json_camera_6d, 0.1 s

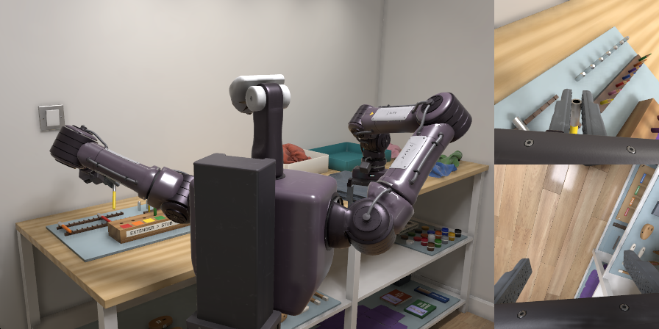R 362 130 1462, 0 97 24, -91 -10 40, 110. L -462 66 1729, 37 50 79, 92 -32 -23, 11. Base. Camera 621, 0 -97 -24
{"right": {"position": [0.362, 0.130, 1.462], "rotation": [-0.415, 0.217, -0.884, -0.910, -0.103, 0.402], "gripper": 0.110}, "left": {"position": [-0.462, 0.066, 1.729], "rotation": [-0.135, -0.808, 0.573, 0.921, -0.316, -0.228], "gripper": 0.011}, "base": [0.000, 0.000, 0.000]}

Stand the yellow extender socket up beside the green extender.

{"right": {"position": [0.362, 0.130, 1.462], "rotation": [-0.415, 0.219, -0.883, -0.910, -0.103, 0.402], "gripper": 0.110}, "left": {"position": [-0.445, 0.057, 1.706], "rotation": [-0.060, -0.904, 0.423, 0.870, -0.255, -0.422], "gripper": 0.000}, "base": [0.000, 0.000, 0.000]}
